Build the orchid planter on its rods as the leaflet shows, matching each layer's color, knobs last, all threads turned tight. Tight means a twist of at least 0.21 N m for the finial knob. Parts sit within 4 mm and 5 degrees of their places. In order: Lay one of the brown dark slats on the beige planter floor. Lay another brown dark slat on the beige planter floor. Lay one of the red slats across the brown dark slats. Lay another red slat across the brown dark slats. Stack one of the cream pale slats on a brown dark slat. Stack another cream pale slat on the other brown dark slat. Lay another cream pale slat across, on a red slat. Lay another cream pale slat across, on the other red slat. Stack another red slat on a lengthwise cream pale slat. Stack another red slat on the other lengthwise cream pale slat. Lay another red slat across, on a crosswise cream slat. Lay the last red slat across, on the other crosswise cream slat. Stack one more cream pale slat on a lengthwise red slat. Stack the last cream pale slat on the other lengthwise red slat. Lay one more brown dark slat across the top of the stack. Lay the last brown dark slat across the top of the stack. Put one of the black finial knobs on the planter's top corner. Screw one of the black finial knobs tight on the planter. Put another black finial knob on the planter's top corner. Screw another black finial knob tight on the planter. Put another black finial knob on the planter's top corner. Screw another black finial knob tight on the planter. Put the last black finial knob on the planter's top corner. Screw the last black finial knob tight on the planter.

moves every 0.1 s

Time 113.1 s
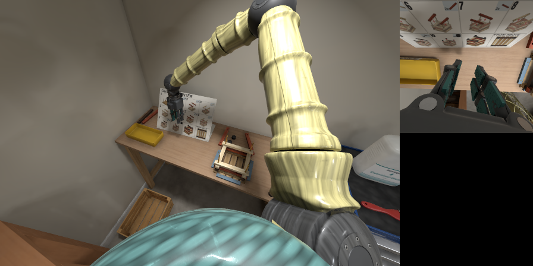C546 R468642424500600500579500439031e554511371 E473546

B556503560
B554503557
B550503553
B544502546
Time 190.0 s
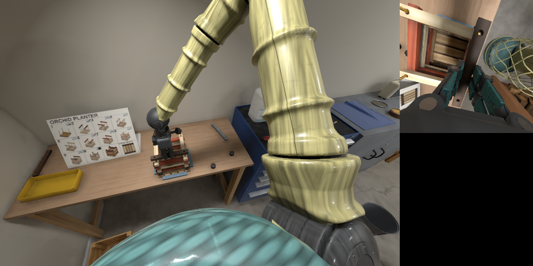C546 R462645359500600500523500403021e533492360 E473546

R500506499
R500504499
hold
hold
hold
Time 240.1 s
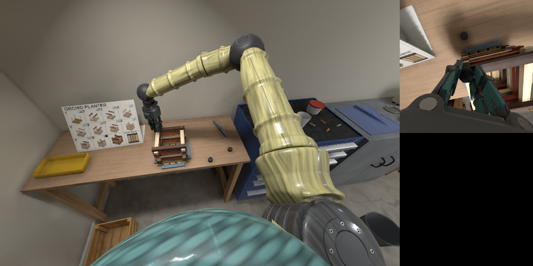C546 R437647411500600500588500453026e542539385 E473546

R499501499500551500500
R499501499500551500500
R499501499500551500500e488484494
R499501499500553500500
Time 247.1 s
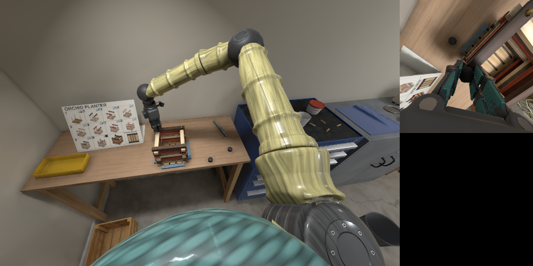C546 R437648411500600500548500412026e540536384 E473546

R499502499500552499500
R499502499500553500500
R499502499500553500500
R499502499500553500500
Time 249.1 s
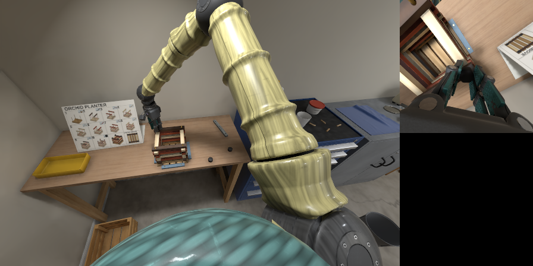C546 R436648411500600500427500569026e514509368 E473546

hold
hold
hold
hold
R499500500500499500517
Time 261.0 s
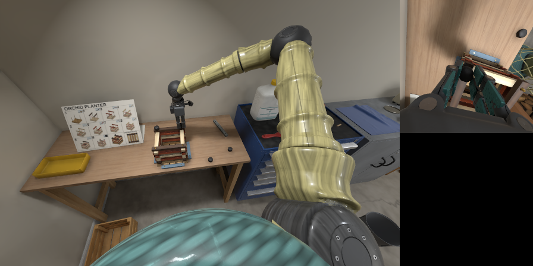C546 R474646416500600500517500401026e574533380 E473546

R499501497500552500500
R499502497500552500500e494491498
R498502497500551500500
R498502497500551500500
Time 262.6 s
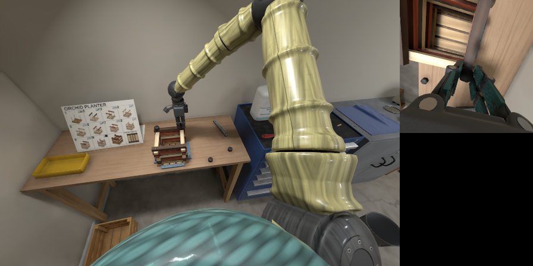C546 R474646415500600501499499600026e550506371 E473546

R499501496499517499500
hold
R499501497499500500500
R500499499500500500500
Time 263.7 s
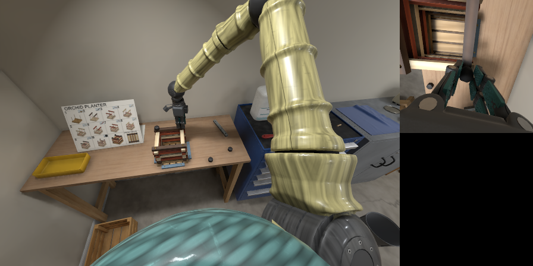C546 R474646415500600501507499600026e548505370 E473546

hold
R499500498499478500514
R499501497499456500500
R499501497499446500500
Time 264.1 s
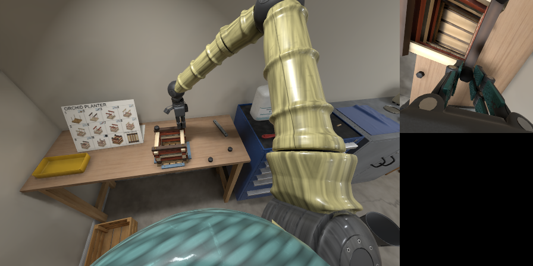C546 R474646415500600501467500594026e552508372 E473546

R499501497499444500500
R499501497499443500500
R499500499500444500500
R500500500500446500500
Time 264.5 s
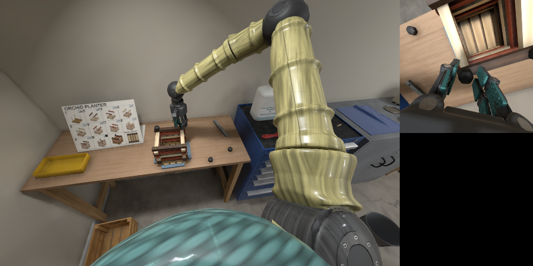C546 R474646415501600501412500547040e562517377 E473546

R500500501499447500500
R500500500499446500500
R500500500500446500500
R500500500500446500500
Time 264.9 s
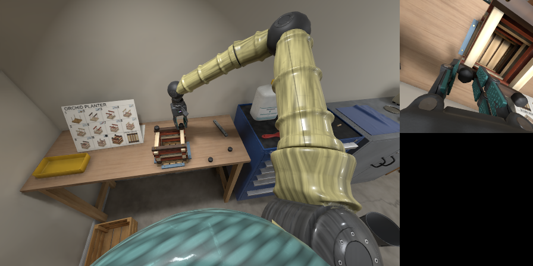C546 R474647415501600500409501459040e568525379 E473546

R499500500500448501500
R499500500500448501500
R500500500500449500500
R500499499500448500500
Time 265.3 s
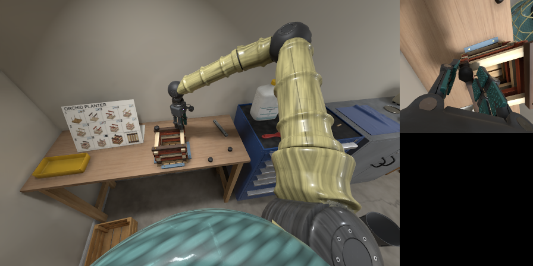C546 R474646415500600500464500407040e573531380 E473546

R500500499500448500500
R499500500500449500500
R499500500500449500500
R500500500500449500500
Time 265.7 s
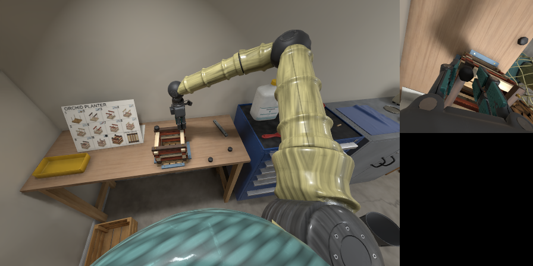C546 R474647415500600500530500405040e576536381 E473546

R500499500500448500500
R500499500500448500500
R499500500500448500500
R499500500500449500500
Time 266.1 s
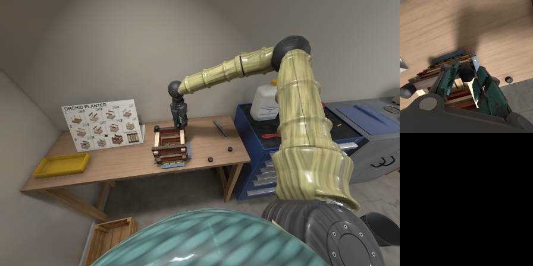C546 R474646416500600500588500453040e578540382 E473546

R500500500500449500500
R500500500500449500500
R500499500500448500500
R500499500500448500500
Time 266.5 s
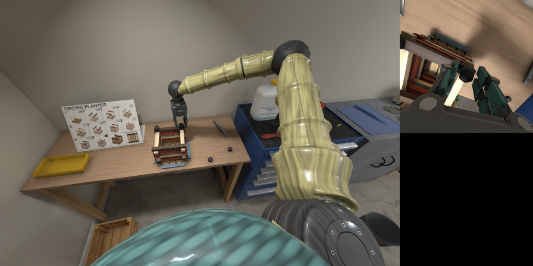C546 R474646416500600499593500538040e580543382 E473546

R500500500500451500460
R499500499500468500500
hold
hold
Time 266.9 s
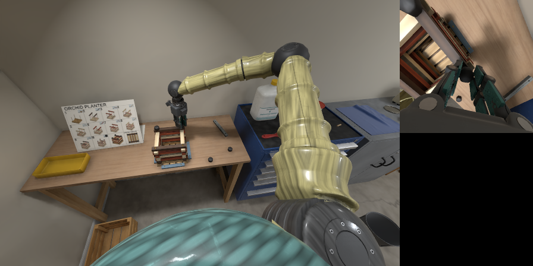C546 R474646416500600499572500570027e580545382 E473546

R499500500500502500500
R499500499500519500500
R499500499500540500500
R499501499500550500500
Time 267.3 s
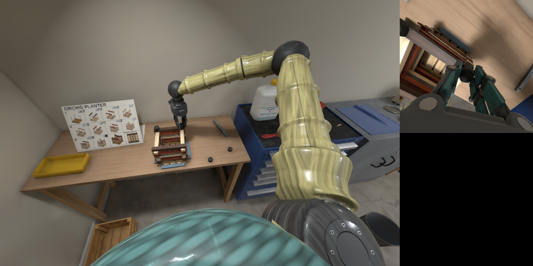C546 R474646416500600499593500537027e580543382 E473546

R499501499500551500500
R499501498500551500500
R499501498500552500500
R499501498500552500500
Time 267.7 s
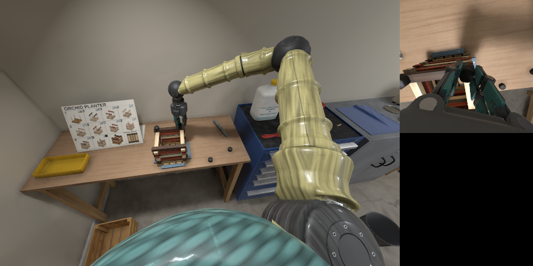C546 R474646416500600500592500461027e578540382 E473546

R498501498500552500500
R498501498500552500500
R498501498500551500500
R498501498500551500500e495494499
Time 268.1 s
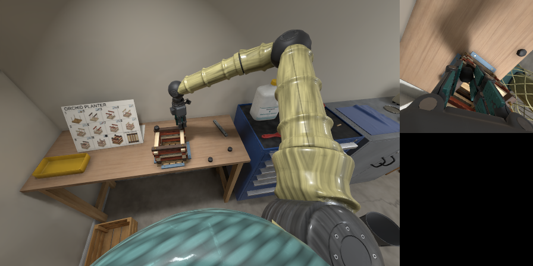C546 R474646416500600500539500408027e576536381 E473546

R498501498500552500500
R498501498500552500500
R498501498500551500500
R497501498500551500500
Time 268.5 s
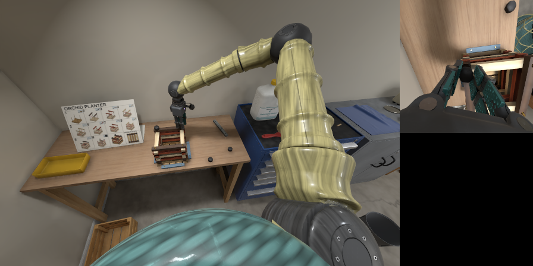C546 R474646416500600500473500404027e574532380 E473546

R497501498500552500500
R498501498500551500500
R498501498500551500500
R498502498500552500500
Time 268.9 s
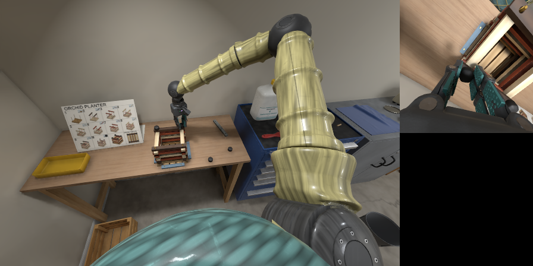C546 R474646415500600500409500459027e570526379 E473546

R498502498500553500500
R498502498500553500500
R499502498500553500500
R499502497500554500500
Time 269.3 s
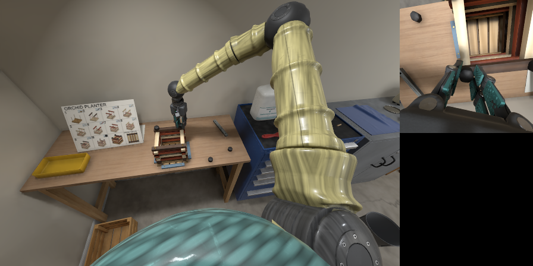C546 R474646415500600500404500528027e564520377 E473546

R499502497500554500500
R499502497500555500500
R499501497500556500500
R499501497500557500500
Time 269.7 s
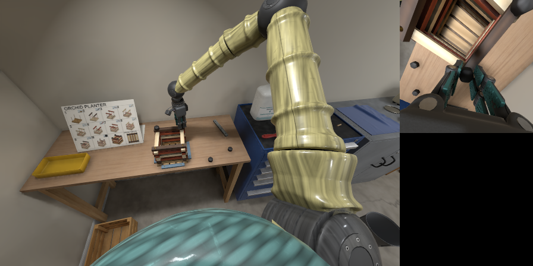C546 R474646415500600500455500589027e556512374 E473546

R500501497500554500500
R500501497500536500500
hold
R500501496500502499500
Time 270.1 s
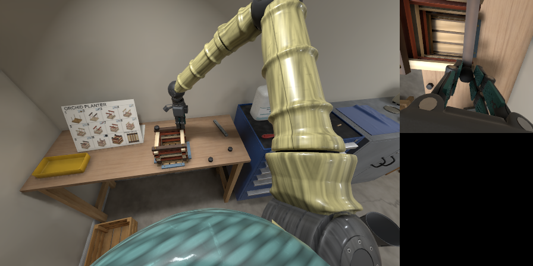C546 R474646415500600500507500600027e550506371 E473546

hold
hold
R499499499500500500500
hold
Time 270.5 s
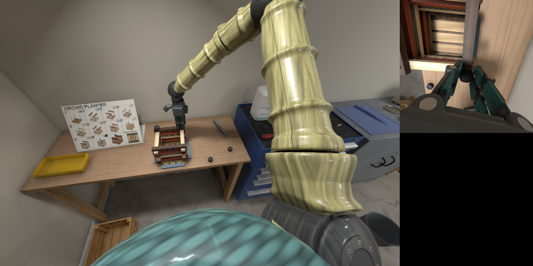C546 R474646415500600500507500600027e549506371 E473546

hold
hold
R500499499500500500500
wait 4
R499500498500477500513
R499501497500455500500
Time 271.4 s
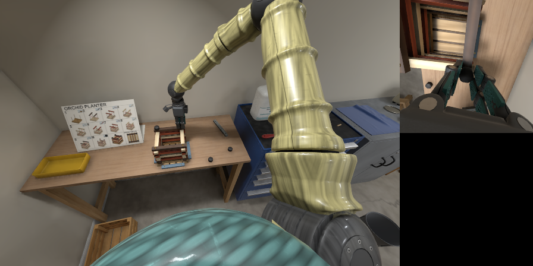C546 R474646415500600500495500600032e551508372 E473546

R500501497500446500500
R501501499500445500500
R500500500500445500500
R499500500500446500500
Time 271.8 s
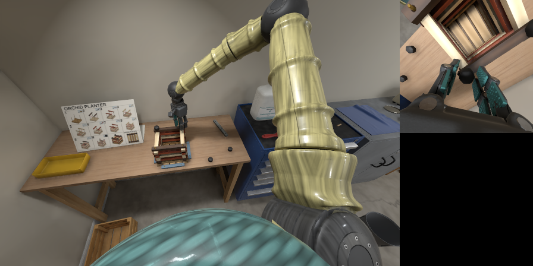C546 R474647414500600500431500572040e561516376 E473546

R499500500500445500500
R499500500500446500500
R500500500500447500500
R500500500500448500500
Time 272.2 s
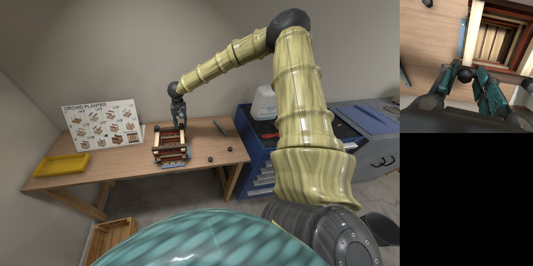C546 R474647415500600501400500499040e567524378 E473546

R500500500500448500500
R499499500500449500500
R499500500500449500500
R499500500499449500500
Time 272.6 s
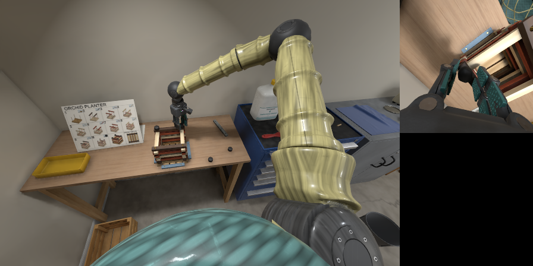C546 R474647415500600501437500423040e572530380 E473546

R500500500499448500500
R500499500500449500500
R500499499500449500500
R500500499500448500500
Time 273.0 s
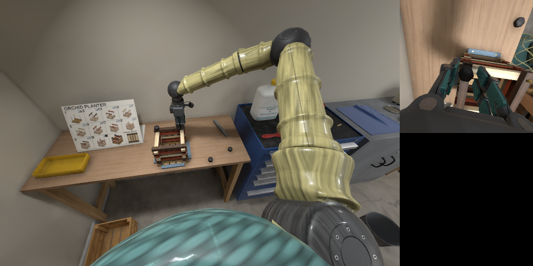C546 R474646415500600500500500400040e575535381 E473546

R499500500500448501500
R500500500500448500500
R500500500500449500500
R499500500500449500500
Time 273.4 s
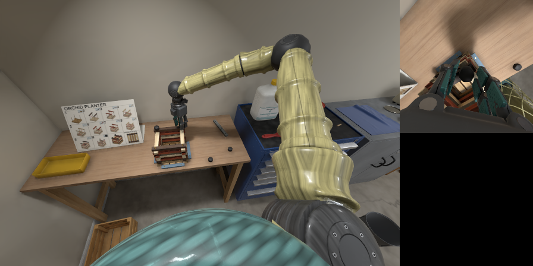C546 R474647415500600500577500436040e578539382 E473546

R499499500500449500500
R500500500500449500500
R500500500500448500500
R500499500500449500500
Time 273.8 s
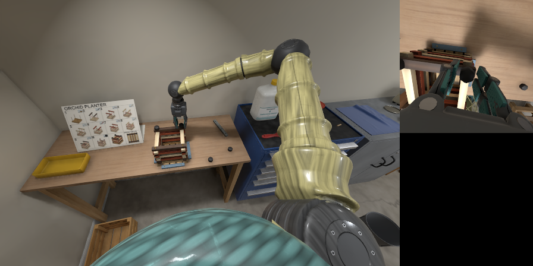C546 R474647416500600500600500498040e579542382 E473546

R500499500500448500500
R499500500500449500460
R499500499500465500500
hold
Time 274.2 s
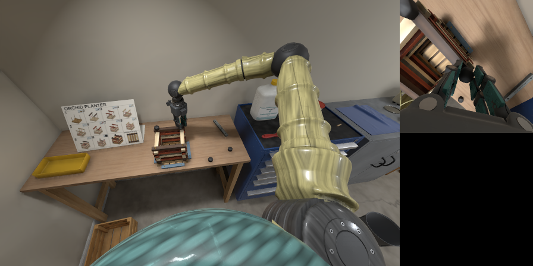C546 R474646416500600500573500568027e580545382 E473546

R500500499500498500500
R500500499500501500500
R499500499500518500500
R499500499500538500500
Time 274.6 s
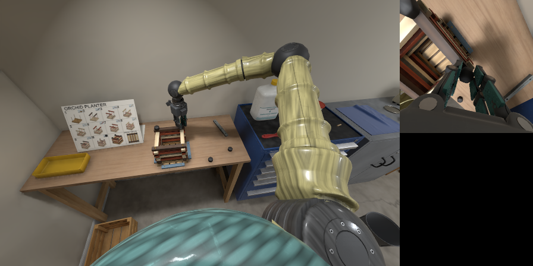C546 R474646416500600500574500567027e580545382 E473546

R499501498500549500500
R499501498500552500500
R499501498500552500500
R499501498500552500500
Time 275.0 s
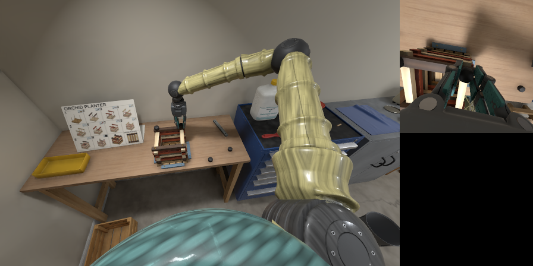C546 R474647416500600500600500501027e578541382 E473546

R498502498500551500500
R498502498500552500500e497494499
R498502498500552500500
R498502498500552500500
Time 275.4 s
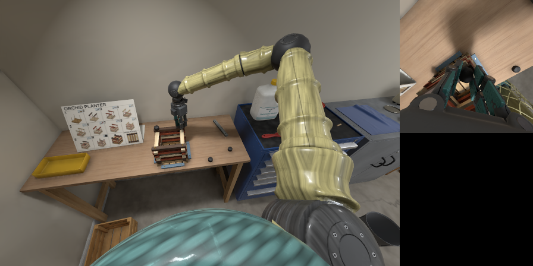C546 R474646416500600500566500425027e577538381 E473546

R498502498500552500500
R497502498500551500500
R497502498500552500500
R497502498500552501500
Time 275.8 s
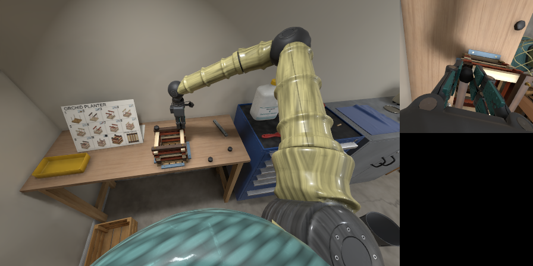C546 R474646416500600500494500400027e574533381 E473546

R497502498500552500500
R497502498500552500500
R497502498500552500500
R498502498501551500500e492490498
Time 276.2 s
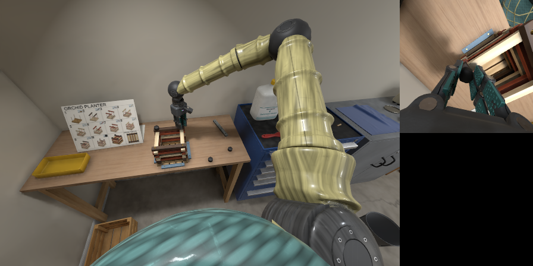C546 R474646415500600500432500427027e571528380 E473546

R498502498501551500500
R498502498500552500500
R498502498500553500500
R498502498500553500500
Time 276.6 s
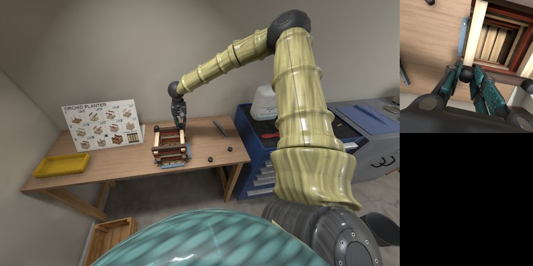C546 R474647415500600501400500505027e567523378 E473546

R499502497500554500500
R499502497499554500500
R499502497499555500500
R499502497500555500500
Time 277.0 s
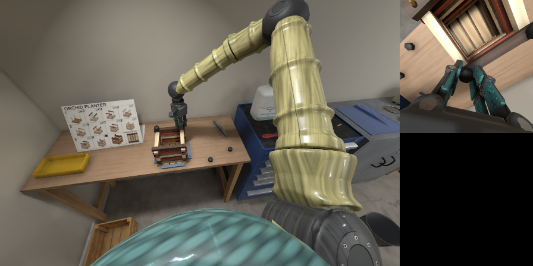C546 R474647415500600500435499576027e560516376 E473546

R499502497500555499500
R500501497499555499500
R500501497499540500500
R500501496499517500500
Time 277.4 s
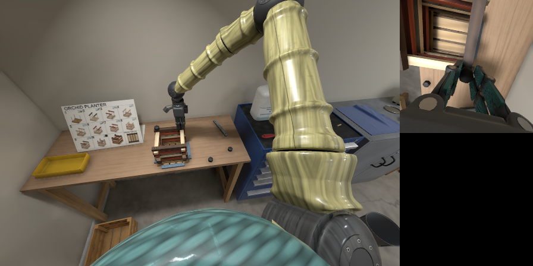C546 R474647415500600501503499600027e552508372 E473546

hold
hold
R500499499500500500500
hold
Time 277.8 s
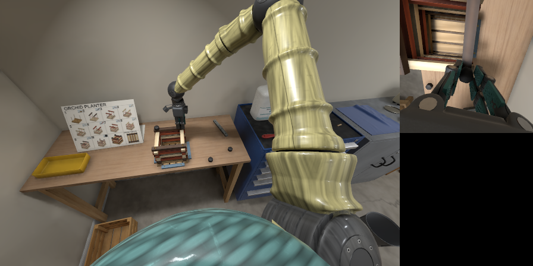C546 R473647415500600501506499600027e551508372 E473546

hold
hold
R500500499
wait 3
R500500498499478499513
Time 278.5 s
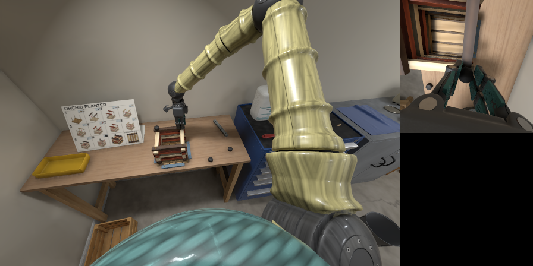C546 R474647415500600501507499600027e551508372 E473546

R500501497499457499500
R500501497499448500500
R500501499500446500500
R499500500500446500500
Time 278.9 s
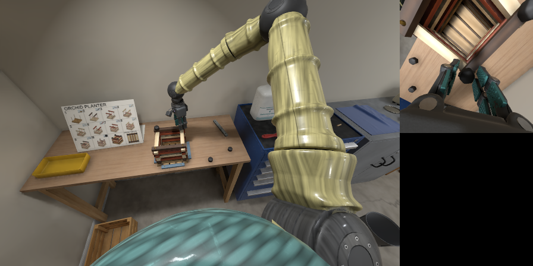C546 R474647415501600500448500585040e559516376 E473546

R499500499500446500500
R499500500500446500500
R500500500499446500500
R500500500499447500500
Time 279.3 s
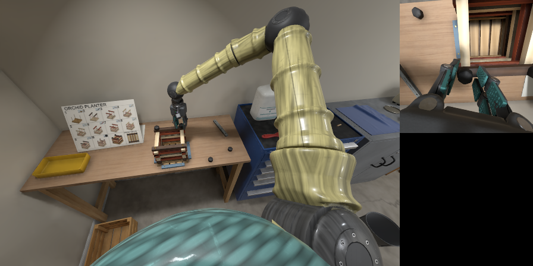C546 R474647415501600500401501511040e566523379 E473546

R500500500500447501500
R499500500500448501500
R500500499500448500500
R500500500500449500500
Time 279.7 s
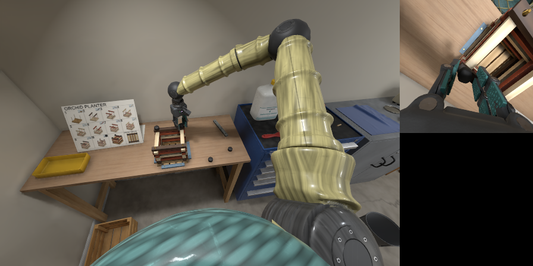C546 R474647415500600500416500445040e572530380 E473546

R499499500500449500500
R500500500500449500500
R500500500500448500500
R499500500500448500500
